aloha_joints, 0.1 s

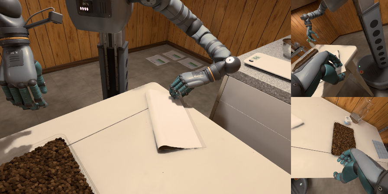R joints 88 41 -93 115 -112 68 -122, 415 -56 888, -22 1 -98, 91 37 -20, 36, tips 15 22 124, 21 73 125, 4 72 125, -12 73 122, -28 75 109. L joints -45 42 41 94 108 -99 -103, 152 339 770, -4 -32 -95, -21 93 -31, 26, tips 15 -28 124, 21 -66 125, 4 -71 126, -13 -66 122, -27 -68 109. Torso joints 685. Camera 771 253 1192, -80 -6 -60, -12 99 6
[-0.782, 0.740, 0.709, 1.638, 1.893, -1.736, -1.798, 0.27, 0.015, -0.028, 0.124, 0.021, -0.066, 0.125, 0.004, -0.071, 0.126, -0.013, -0.066, 0.122, -0.027, -0.068, 0.109, 1.530, 0.719, -1.625, 2.003, -1.954, 1.186, -2.131, 0.37, 0.015, 0.022, 0.124, 0.021, 0.073, 0.125, 0.004, 0.072, 0.125, -0.012, 0.073, 0.122, -0.028, 0.075, 0.109, 0.685]

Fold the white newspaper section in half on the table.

[-0.785, 0.734, 0.702, 1.653, 1.878, -1.723, -1.786, 0.25, 0.015, -0.028, 0.124, 0.021, -0.065, 0.125, 0.004, -0.069, 0.125, -0.013, -0.064, 0.122, -0.027, -0.066, 0.109, 1.531, 0.718, -1.625, 2.003, -1.953, 1.187, -2.131, 0.37, 0.015, 0.022, 0.124, 0.021, 0.073, 0.126, 0.004, 0.072, 0.125, -0.013, 0.073, 0.122, -0.028, 0.075, 0.109, 0.684]
